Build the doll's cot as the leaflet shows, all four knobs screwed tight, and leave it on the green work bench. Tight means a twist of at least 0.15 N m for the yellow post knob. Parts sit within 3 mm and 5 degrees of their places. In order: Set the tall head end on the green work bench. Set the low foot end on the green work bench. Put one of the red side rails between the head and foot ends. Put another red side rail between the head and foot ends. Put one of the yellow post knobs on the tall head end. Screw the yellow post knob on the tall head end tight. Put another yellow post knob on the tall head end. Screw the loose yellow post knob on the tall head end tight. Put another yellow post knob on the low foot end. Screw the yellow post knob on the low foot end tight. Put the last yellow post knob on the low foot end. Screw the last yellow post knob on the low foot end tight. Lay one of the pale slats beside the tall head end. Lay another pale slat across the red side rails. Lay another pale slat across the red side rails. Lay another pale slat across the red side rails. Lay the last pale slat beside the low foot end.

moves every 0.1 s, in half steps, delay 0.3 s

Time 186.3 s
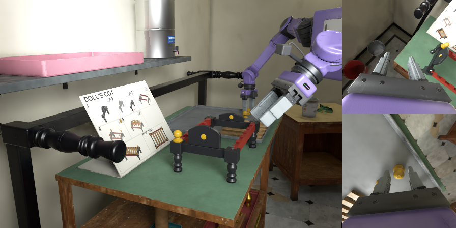C514 R610601677500600500583500556048e647484636 L547542417430571496495500600050e653491371

R500500500500500500460
R500500500500500500460
R500500500500500500472
hold
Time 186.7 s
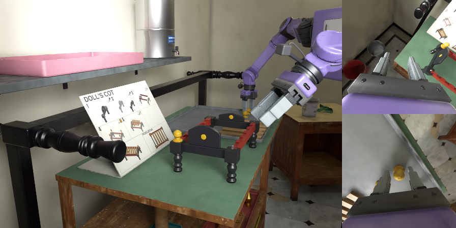C514 R610602677500600500583500556044e647484636 L547542417430571496495500600050e653491371

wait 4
R500486500
R500472498
R497446492500496500500e523462492
R488428479500488500500e527450488
R474418452500470500500e529442485
